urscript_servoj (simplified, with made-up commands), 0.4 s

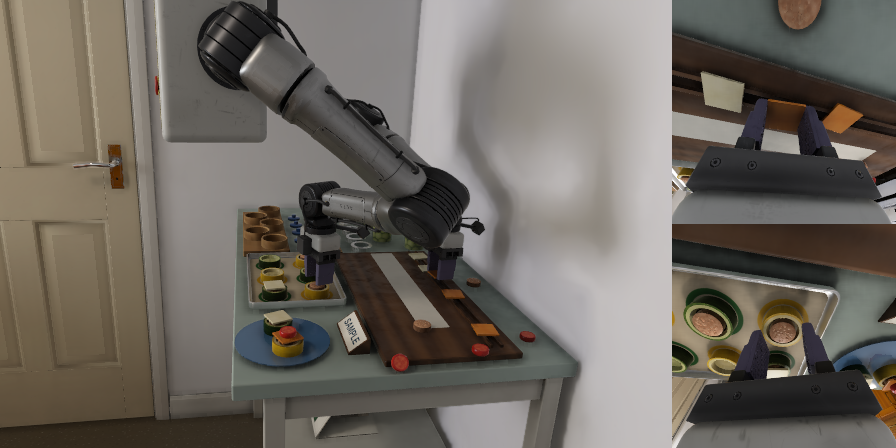R joints 52 20 -112 122 -139 83 -82, 219 -31 53, 0 0 -100, 24 -97 0, 43. L joints 66 3 -104 67 -108 67 -109, 510 -42 48, 0 0 -100, 1 -100 0, 40. Torso joints 599. Base. Camera -38 -1059 495, 26 92 -29, 96 -26 4
right: servoj([0.9120, 0.3505, -1.9536, 2.1244, -2.4227, 1.4565, -1.4289])
right: rq_move(139)
left: servoj([1.1462, 0.0592, -1.8136, 1.1626, -1.8834, 1.1744, -1.9073])
left: rq_move(146)
set_torso([0.599])
set_base([0.000, 0.000, 0.0000])

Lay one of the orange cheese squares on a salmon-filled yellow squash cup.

right: servoj([1.0085, 0.5384, -1.8994, 2.1776, -2.3306, 1.3999, -1.4845])
right: rq_move(114)
left: servoj([1.1935, 0.2329, -1.8435, 1.5379, -1.9508, 1.2204, -1.7019])
left: rq_move(150)
